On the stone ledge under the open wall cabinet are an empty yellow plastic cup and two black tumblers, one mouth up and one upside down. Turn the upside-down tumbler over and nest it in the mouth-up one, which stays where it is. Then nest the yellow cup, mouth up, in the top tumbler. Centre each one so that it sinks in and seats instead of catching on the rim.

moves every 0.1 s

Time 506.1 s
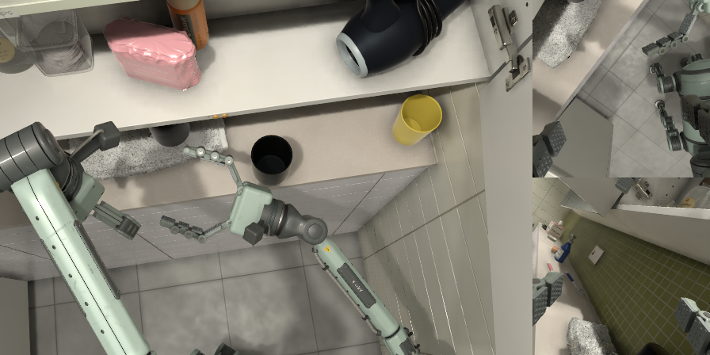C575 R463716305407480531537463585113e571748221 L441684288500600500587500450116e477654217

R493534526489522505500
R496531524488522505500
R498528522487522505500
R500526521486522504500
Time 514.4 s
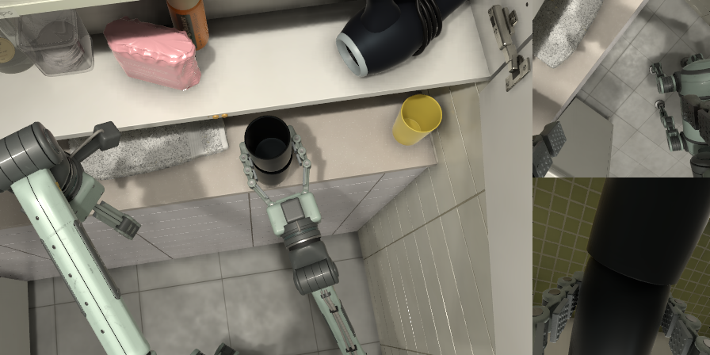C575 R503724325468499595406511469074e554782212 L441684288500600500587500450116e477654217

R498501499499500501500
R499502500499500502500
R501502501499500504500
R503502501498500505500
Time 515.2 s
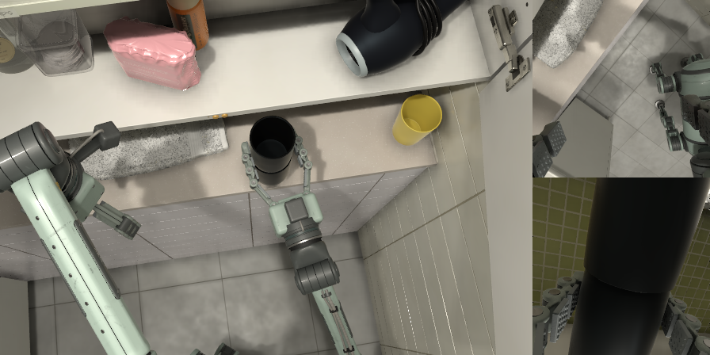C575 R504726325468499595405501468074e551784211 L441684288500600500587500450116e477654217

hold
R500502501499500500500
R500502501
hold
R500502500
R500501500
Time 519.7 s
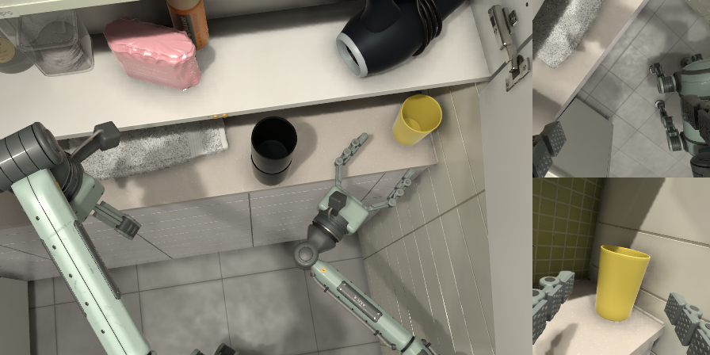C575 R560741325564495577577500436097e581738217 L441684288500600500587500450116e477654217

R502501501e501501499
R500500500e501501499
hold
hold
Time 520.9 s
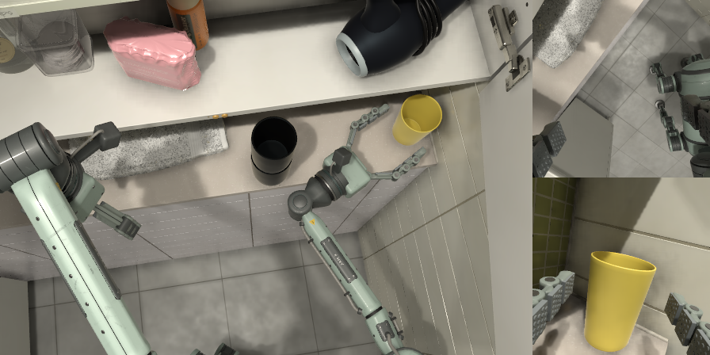C575 R569741338581495559559500419097e560738227 L441684288500600500587500450116e477654217

R517499513
R513499510501499500494
R508499506
R505500503500500500474
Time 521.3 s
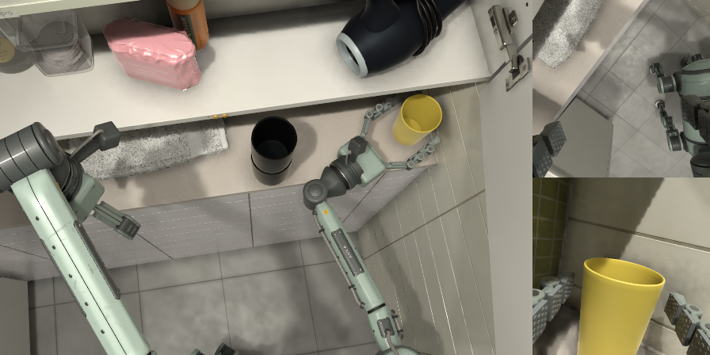C575 R575740342580495559559500420097e558738228 L441684288500600500587500450116e477654217

R502500502
hold
hold
hold
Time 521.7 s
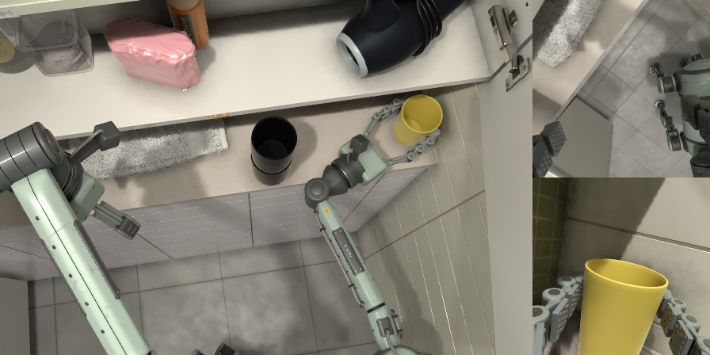C575 R575740343580495559559500419074e558738228 L441684288500600500587500450116e477654217

hold
R499496499500500500496
R499491499
R498483498
R496477497
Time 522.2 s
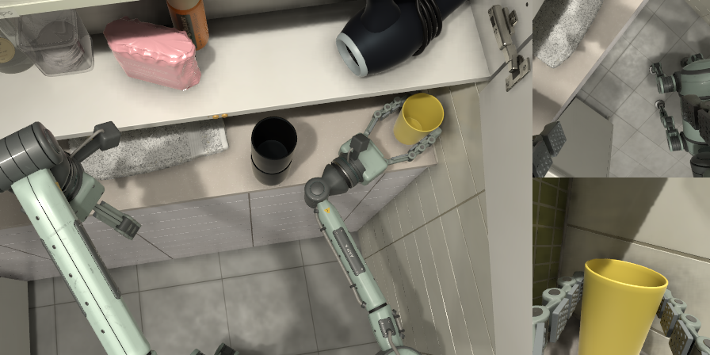C575 R575736342580495559559500419074e558736228 L441684288500600500587500450116e477654217

R496475497
R497477497
R498482498
R498489499
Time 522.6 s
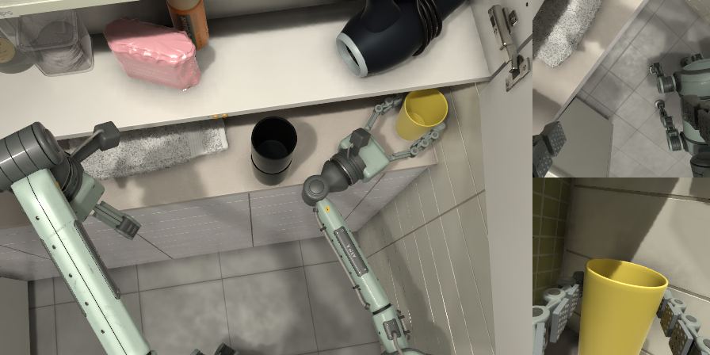C575 R573727341580495559559500420074e559731228 L441684288500600500587500450116e477654217

R499494500
hold
hold
hold
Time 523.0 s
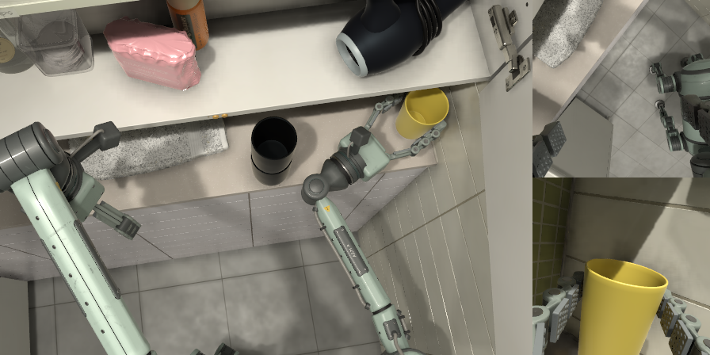C575 R573725341580495559559500419074e559731228 L441684288500600500587500450116e477654217

R495498497501498499500
R489495493502496499500
R482490488503493499500
R476484484504491499500e523491491
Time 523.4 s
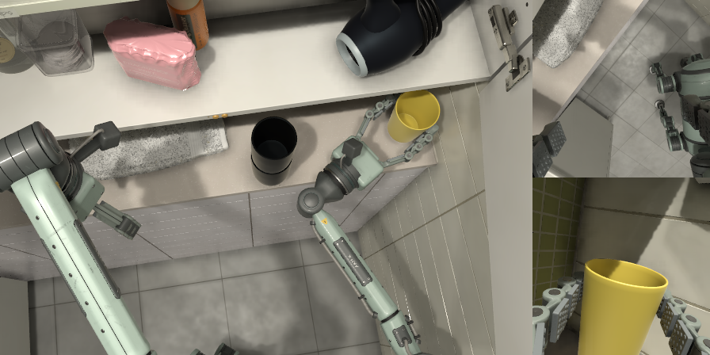C575 R567722337575491566566502425074e565730226 L441684288500600500587500450116e477654217

R471478480505489499500
R467472477506488498500
R467468476507487498500
R467467477507487498500
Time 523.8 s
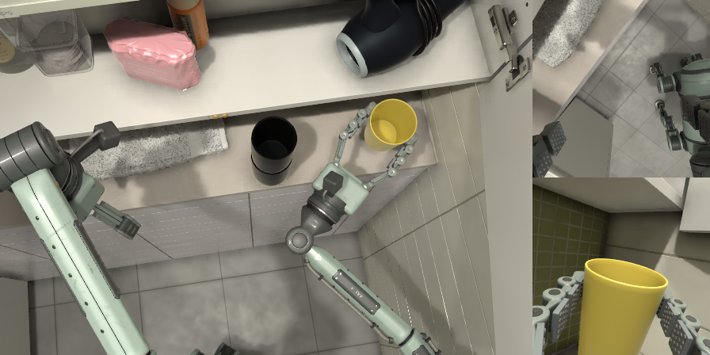C575 R552709327561483578579506440074e575725221 L441684288500600500587500450116e477654218

R467467478507486498500
R466467479507486498500
R464468480507485497500
R461470482507485497500
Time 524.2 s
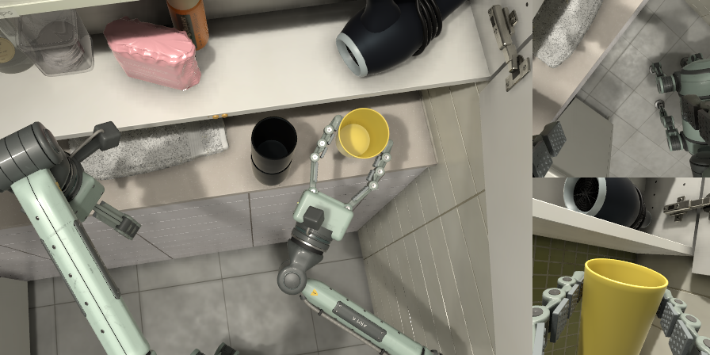C575 R537696318541473587591508460074e581721217 L441684288500600500587500450116e477654218

R459473484508484498500
R457477488508483498500
R456483492508483497500e498495501
R457488496508484497500e496499503
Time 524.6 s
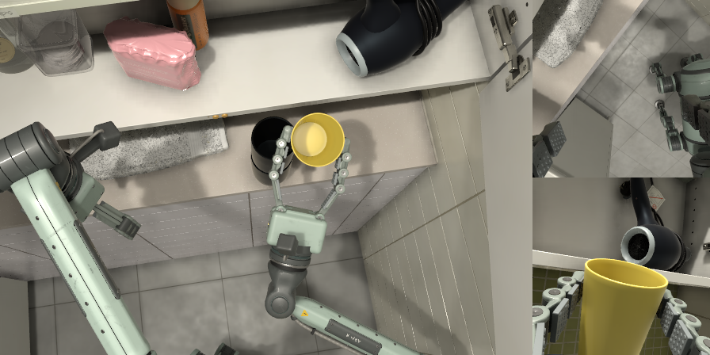C575 R517686313517461590598508485074e581718216 L441683288500600500587500450116e477654217

R464494499507486498500e494501504
R474499502505490498500e496504503
R484500502503493499500e497502502
R491500501502496500500e499502501
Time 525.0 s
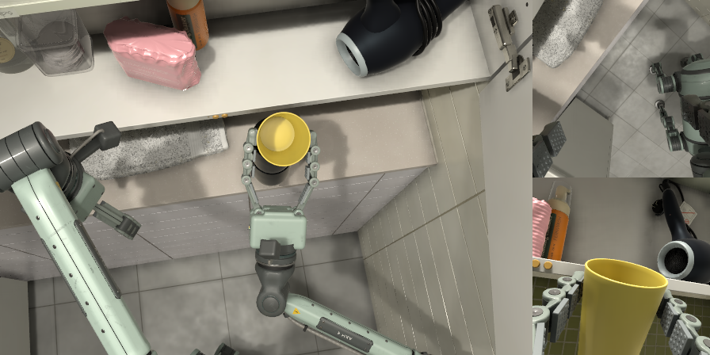C575 R507685314504455589600507499074e579719218 L441684288500600500587500450116e477654217

hold
R500500501
hold
hold
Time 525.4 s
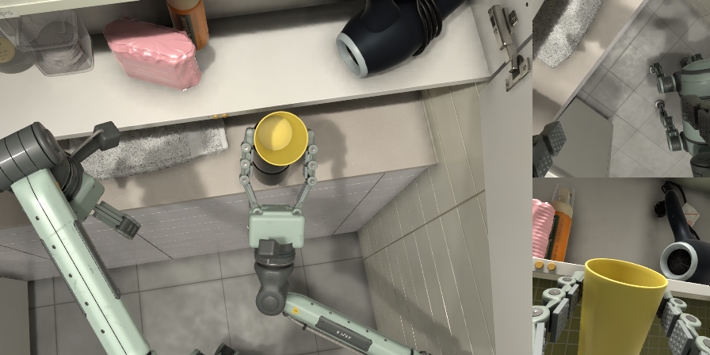C575 R507685314503454589600507500074e579719218 L441684288500600500587500450116e477654217

R500503500
R500505500
R500507501
R500508501
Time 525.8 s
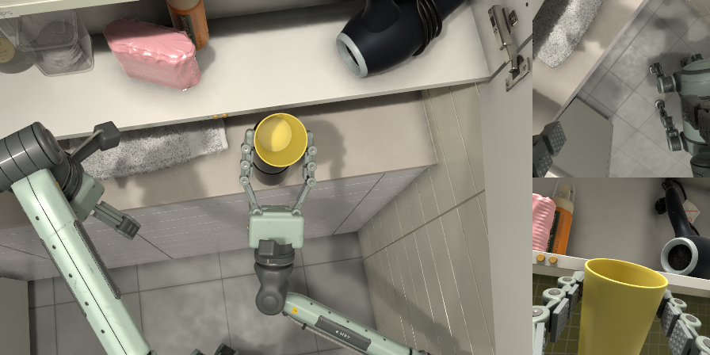C575 R507688314503454589600507500074e579721218 L441684288500600500587500450116e477654217

R500508502
R500508502
R500507502
R500505502499500500500
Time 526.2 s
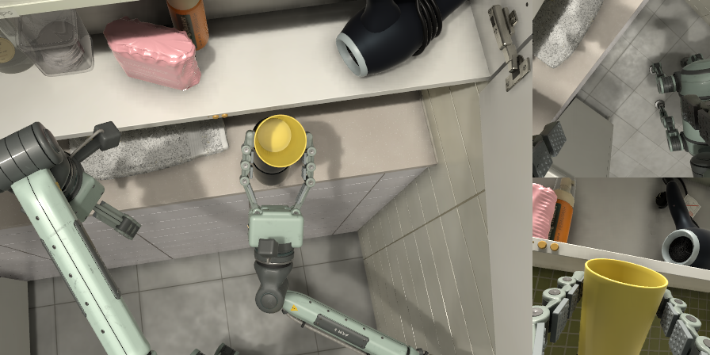C575 R507691315503454589600507500074e579723219 L441684288500600500587500450116e477654217

R500504502
R500504502498500499500
R499503503495500499500
R499501504492500499500
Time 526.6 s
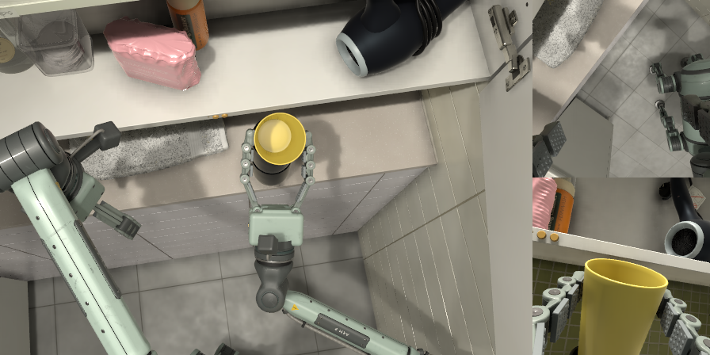C575 R506693316503460591600506499074e579722219 L441684288500600500587500450116e477654217

R499501505490500498500
R499502507488500498500
R499502508487500498500
R498502507487499498500
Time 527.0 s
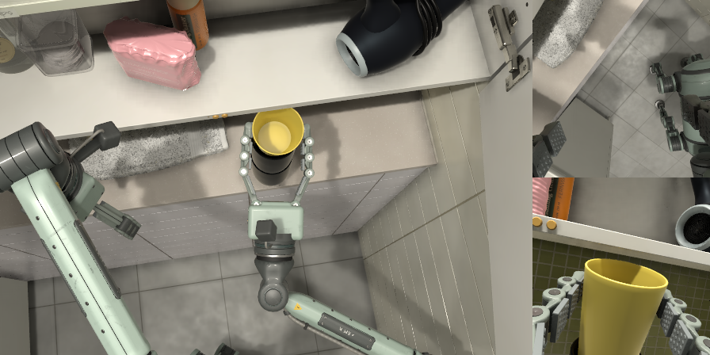C575 R506694319502477597600503499074e578716218 L441684288500600500587500450116e477654217

R499503506488499498500
R500503506489500498500
R499503505491500499500
R499504503494500499500
